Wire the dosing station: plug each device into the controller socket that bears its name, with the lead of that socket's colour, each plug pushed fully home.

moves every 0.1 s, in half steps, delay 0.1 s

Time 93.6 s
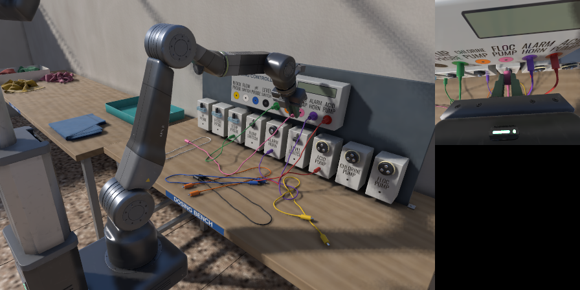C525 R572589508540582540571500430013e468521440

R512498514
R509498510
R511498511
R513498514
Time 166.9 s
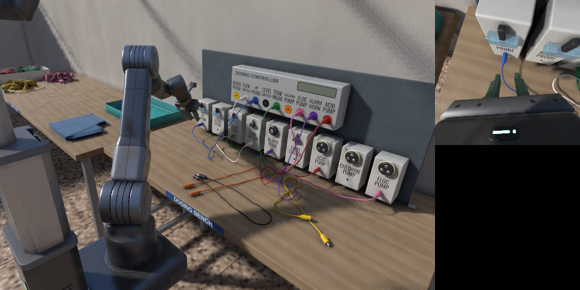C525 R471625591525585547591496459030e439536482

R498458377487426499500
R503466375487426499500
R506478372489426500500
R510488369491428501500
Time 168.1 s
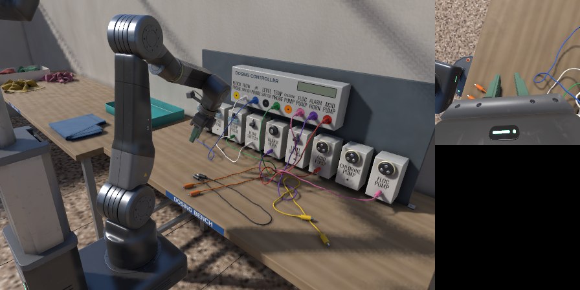C525 R477617508460590518534497594030e449516437

R531556381495428511500
R534566390495430513500
R534566410494438515500
R528562429492448514500
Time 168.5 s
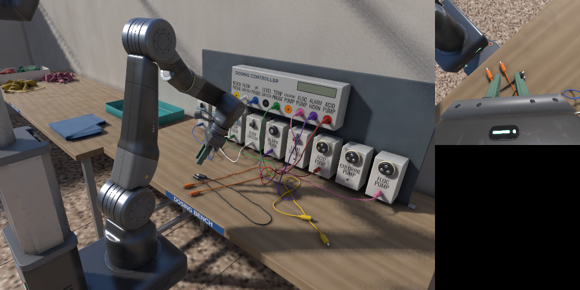C525 R483629483450586493482498598030e457518442

R518550453492466508500
R503536473495482502500
R497518488497492501500
hold
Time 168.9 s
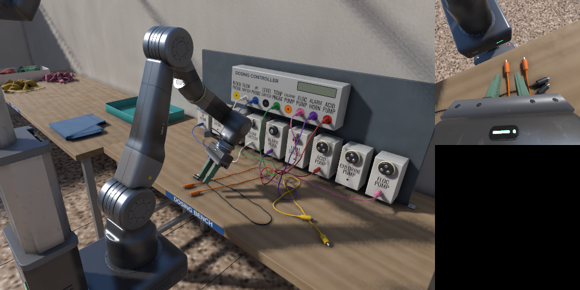C525 R487640472448582475456500590030e466523450

hold
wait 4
R500500500
hold
R498500499
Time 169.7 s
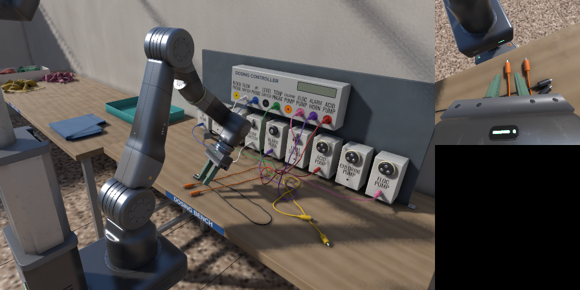C525 R486641472448582474455500590030e466523451

hold
hold
R493508495
R486520492
R477534488
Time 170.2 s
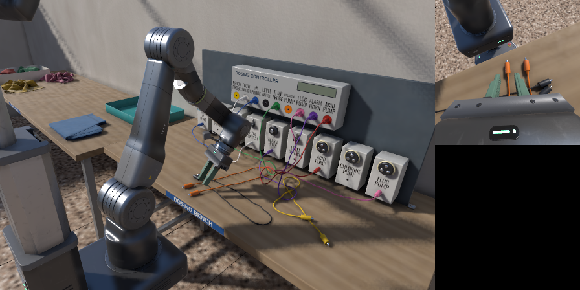C525 R486641472448582474455500590030e466524451

R471540486
R475536487
R482526490
R490512493
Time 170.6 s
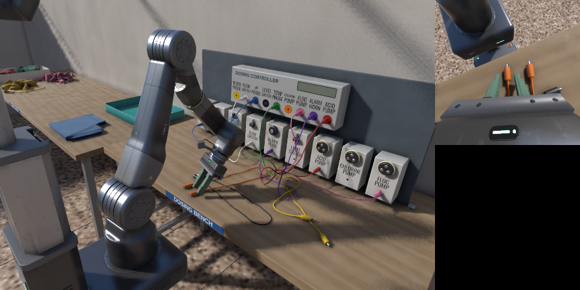C525 R481649470448582474455500590030e467525454

hold
hold
R498500499500500500470
hold
hold
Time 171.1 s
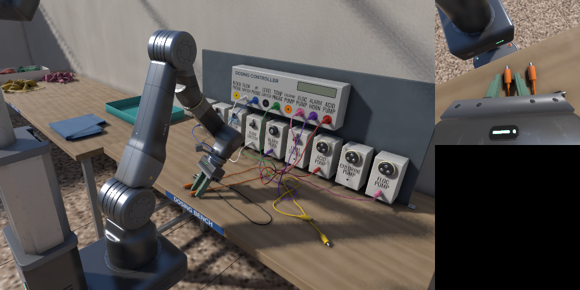C525 R480651469448582474455500590030e468525455

hold
hold
hold
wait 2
R499486497501502498500
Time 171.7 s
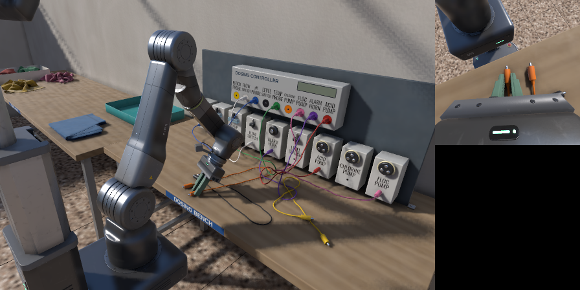C525 R480651469448582474456500590013e468525455

R498474495501506498500
R488472486504522502500
R480480481506542502500
R480488476506558502500
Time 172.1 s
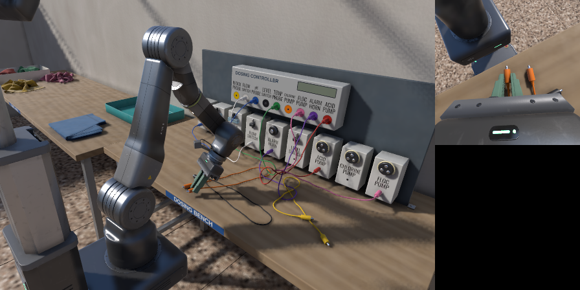C525 R478647467446582482467498594013e465523450

R491492475504568502500
R522482479500572500500
R553466483496570498500
R581450484495564496500
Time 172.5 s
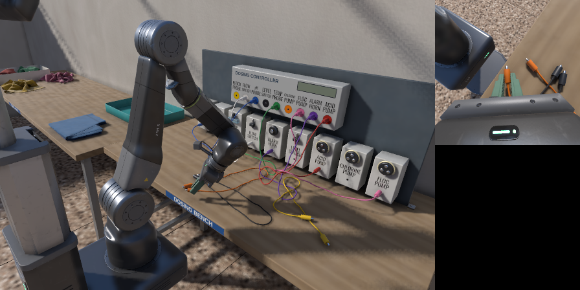C525 R480643463444582512517497598013e463519437

R598438483493558495500
R607434484493558495500
R609436488495560496500
R613440489499562497500
